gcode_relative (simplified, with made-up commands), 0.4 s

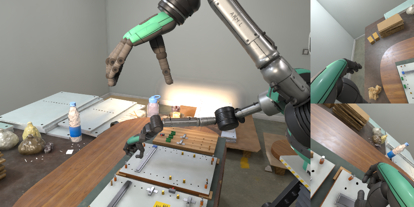R 639 -349 262, 1 0 -100, 89 -45 1, 9, tips 17 30 106, 18 65 109, 7 43 74, -10 40 66, -21 40 59. L 598 143 768, 0 0 -100, -100 0 0, 96, tips 15 12 123, 21 -106 124, 4 -106 125, -13 -107 122, -28 -104 102. Base. Camera 591 630 884, -5 -94 -33, -100 4 2

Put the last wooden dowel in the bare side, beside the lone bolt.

T1 G91 G1 X-80.9 Y-31.9 Z12.3 A0.0 B0.0 C-9.0 S8.0
T1 M100 (index) 0.3 -1.2 -0.3
